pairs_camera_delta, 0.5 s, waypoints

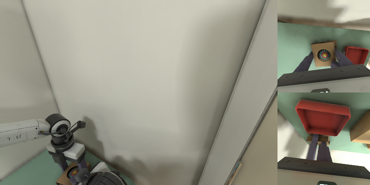R -240 325 491, -64 36 68, -56 39 -73, 0. L -263 334 549, 0 89 46, 95 13 -27, 88. Base. Camera 571, 0 -89 -46

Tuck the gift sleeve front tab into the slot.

R: position x=+1 y=+10 z=+6 rotation rx=-0.2 ry=+0.2 rz=-0.3 | L: position x=+0 y=+0 z=+0 rotation rx=+0.0 ry=+0.1 rz=-0.3 grip=-2
